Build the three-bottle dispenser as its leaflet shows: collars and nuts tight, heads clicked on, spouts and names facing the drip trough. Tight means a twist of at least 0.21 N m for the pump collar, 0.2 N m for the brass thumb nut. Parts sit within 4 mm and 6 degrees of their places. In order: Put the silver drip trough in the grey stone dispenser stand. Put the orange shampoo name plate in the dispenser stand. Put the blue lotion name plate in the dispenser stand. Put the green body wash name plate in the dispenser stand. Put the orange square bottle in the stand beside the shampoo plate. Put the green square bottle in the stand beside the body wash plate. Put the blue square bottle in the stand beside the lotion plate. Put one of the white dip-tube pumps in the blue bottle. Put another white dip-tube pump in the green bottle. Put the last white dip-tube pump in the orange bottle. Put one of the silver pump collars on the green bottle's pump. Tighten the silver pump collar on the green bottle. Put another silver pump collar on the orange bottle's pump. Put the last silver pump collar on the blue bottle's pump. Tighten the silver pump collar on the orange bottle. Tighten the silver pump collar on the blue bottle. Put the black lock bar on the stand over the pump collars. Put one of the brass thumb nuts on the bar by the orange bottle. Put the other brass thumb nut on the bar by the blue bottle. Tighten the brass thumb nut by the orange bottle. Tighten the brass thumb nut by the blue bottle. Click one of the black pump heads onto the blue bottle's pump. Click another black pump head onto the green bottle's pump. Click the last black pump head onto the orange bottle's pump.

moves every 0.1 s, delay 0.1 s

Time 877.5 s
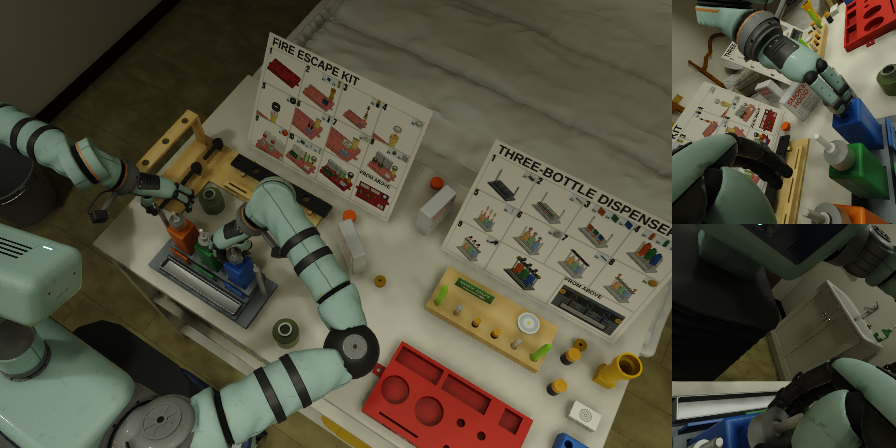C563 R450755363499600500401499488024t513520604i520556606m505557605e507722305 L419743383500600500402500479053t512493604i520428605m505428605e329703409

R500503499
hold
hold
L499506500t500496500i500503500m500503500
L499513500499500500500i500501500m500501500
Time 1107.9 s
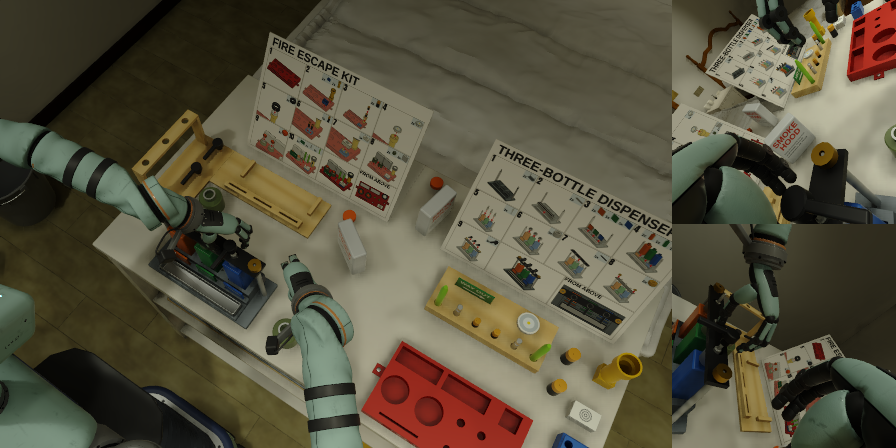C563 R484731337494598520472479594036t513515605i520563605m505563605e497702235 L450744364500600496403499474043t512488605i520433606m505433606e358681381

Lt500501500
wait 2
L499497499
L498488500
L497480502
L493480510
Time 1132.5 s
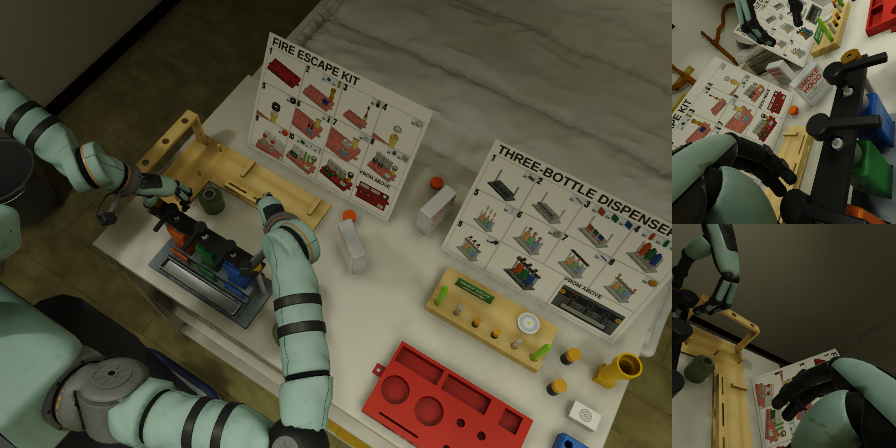C563 R471731369494598520470479593036t513515605i520563605m505563605e487702266 L419744384497600498407496465036t513485604i520436605m506437605e336673409

L498488501
L494479503501501499500
L482477513502503497500
L470480525502504496500
L460484536502505495500
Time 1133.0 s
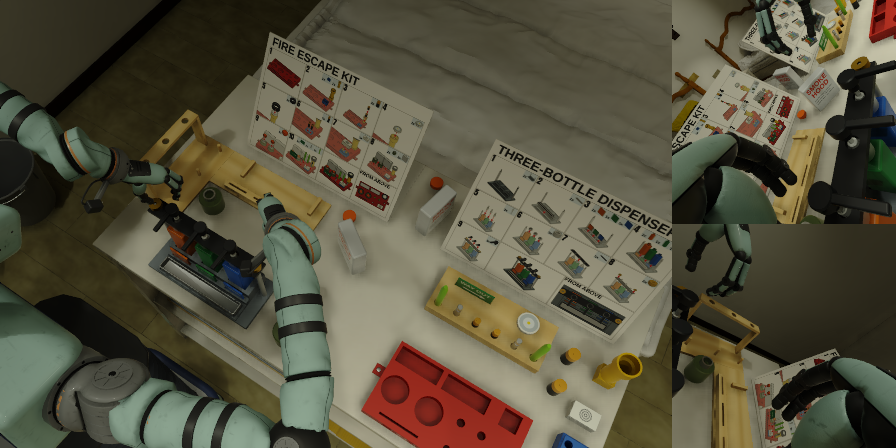C563 R471731369493598520470479593036t513515605i520563605m505563605e487702266 L414736388500600499405500467035t513485604i520437605m506437605e329671410

L454486542502505495500
L451489544501504496500
L451491543501504497500
L451493543502504497500
L451494544502504496500
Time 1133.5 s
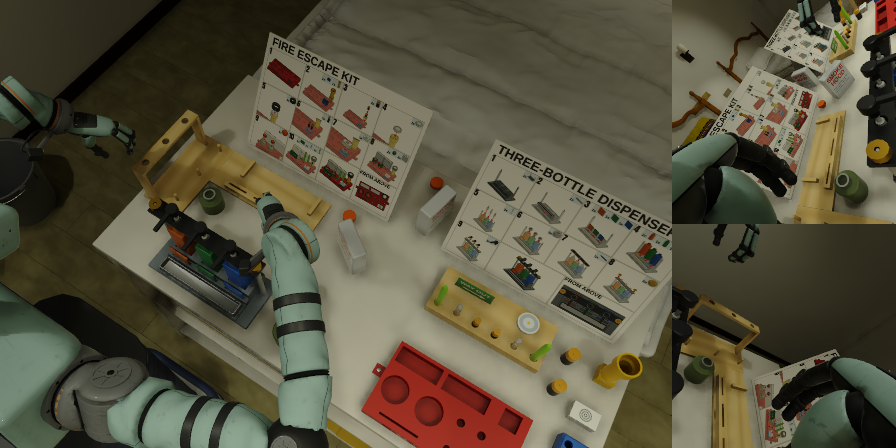C563 R471731369494598520470479593036t513515605i520563605m505563605e487702266 L387729414510599502403510477035t513485604i520437605m506437605e286684411

L452496544501505496500
L454499542501505496500
L463503534501505495500
L473505524502504495500
L486503512
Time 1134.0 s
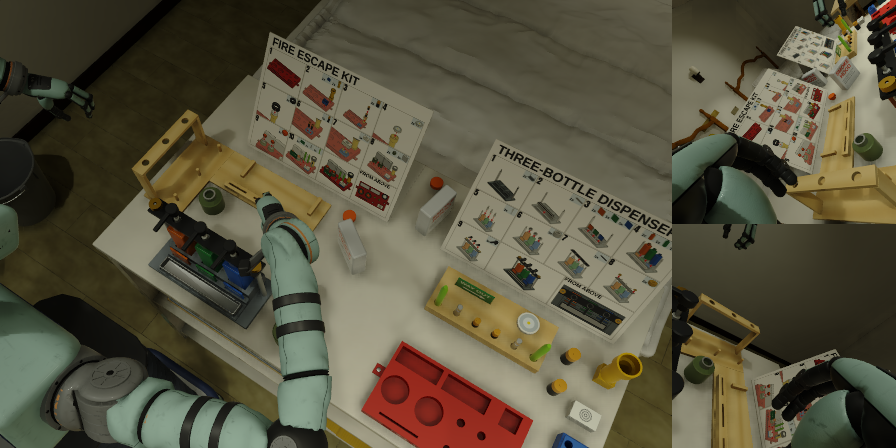C563 R471731369494598520470479593036t513515605i520563605m505563605e487702267 L366730434521598503403521486035t513485604i520437605m506437605e267693401

L496500503500501500500
hold
hold
hold
hold
L500499498
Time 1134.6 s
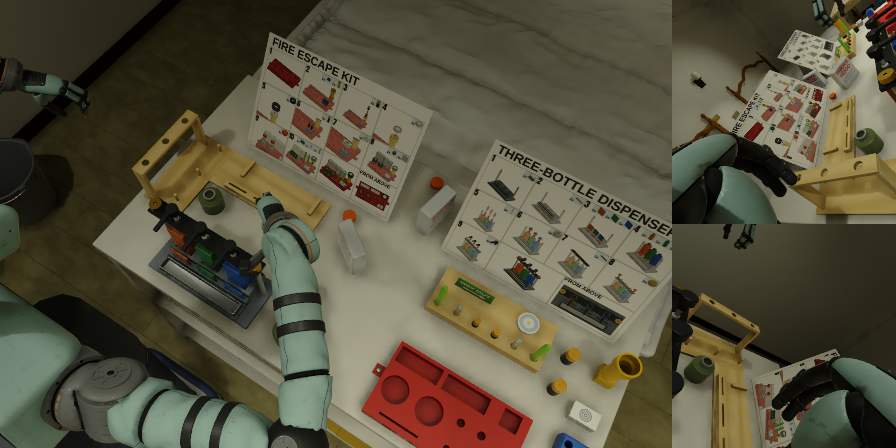C563 R471731369494598520470479593036t513515605i520563605m505563605e487702267 L365730435521598503403521487035t513485604i520437605m506437605e267693401

hold
hold
hold
R507490491500505500500t500495500i500505500m500505500
R516483482500510500500t500490500i500511500m500511500
R526484471500512500500t500488500i500511500m500512500
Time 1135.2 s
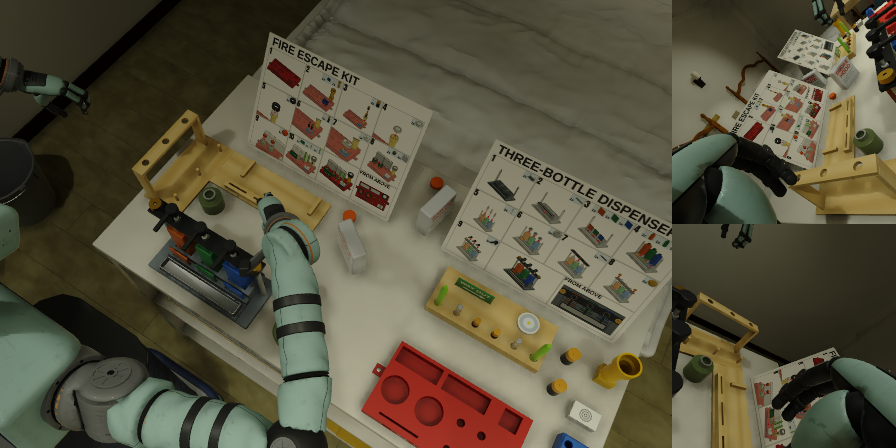C563 R474728367495598520475479595040t513513605i520566605m505565605e484699262 L365731435520598503403521487035t513485604i520437605m506437605e267693401

R534488463500512500500
R538494460500511500500
R538499461499510500500
R531504469499506500500
R521508479
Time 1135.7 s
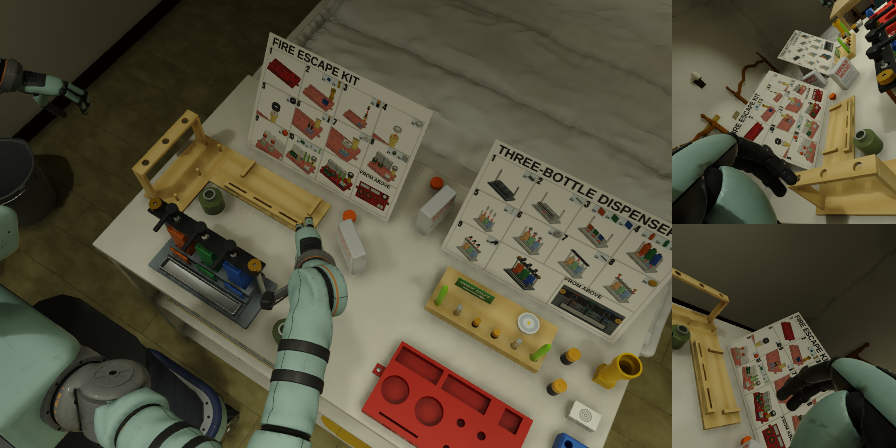C563 R491725349498598521494479598060t513503605i520575605m505576605e472688248 L365730435521598503403521487035t513485604i520437605m506437605e267693401

R510506489
hold
hold
hold
hold
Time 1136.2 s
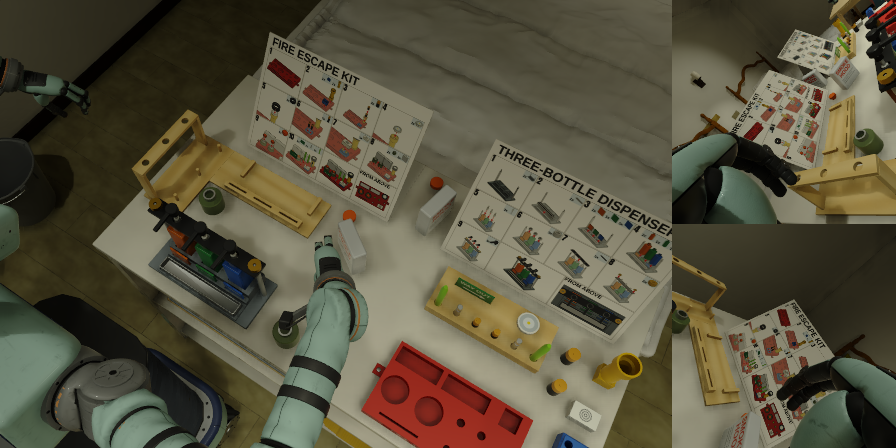C563 R497727343499598521495479598060t513503605i520575605m505576605e470687245 L365731435520598503403521487035t513485604i520437605m506437605e267693401

hold
hold
hold
hold
hold
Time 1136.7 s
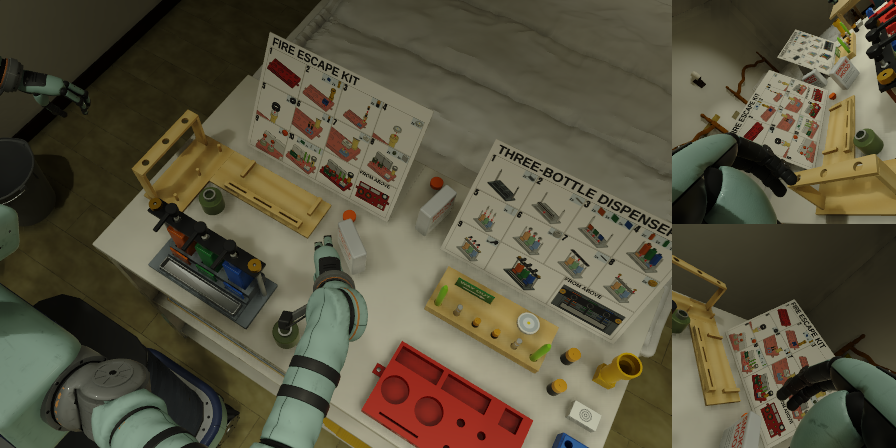C563 R497728343499598521495479598060t513503605i520575605m505576605e470687245 L365731435520598503403521487035t513485604i520437605m506437605e267693401

hold
hold
hold
hold
hold
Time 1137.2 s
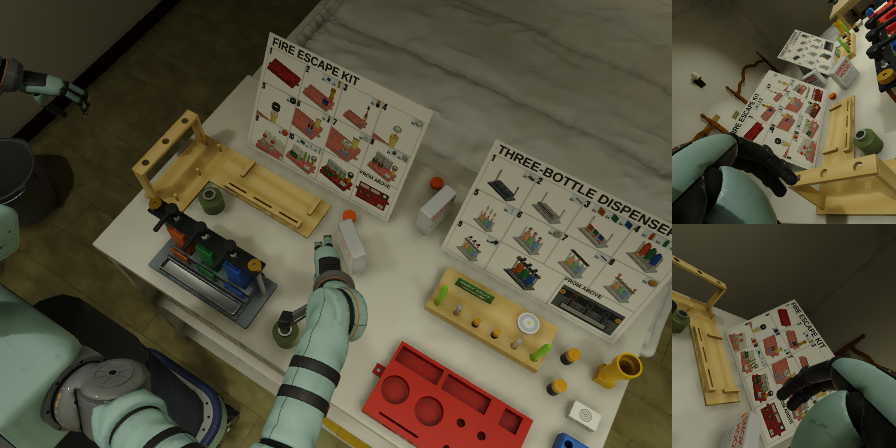C563 R497727343499598521495479598060t513503605i520575605m505576605e470687245 L365731435521598503403521487035t513485604i520437605m506437605e267693401

done
